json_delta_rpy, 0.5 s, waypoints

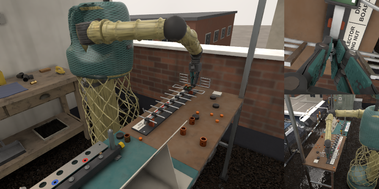R 602 255 100, 0 0 -100, -96 27 0, 10. Base. Camera 888 -1019 616, -46 77 -44, 87 49 -5

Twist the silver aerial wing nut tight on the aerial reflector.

{"arm": {"position": {"x": -0.8, "y": 0.0, "z": 0.4}, "rotation": {"roll": 0.0, "pitch": 0.0, "yaw": -56.4}, "grip": 0.00}}
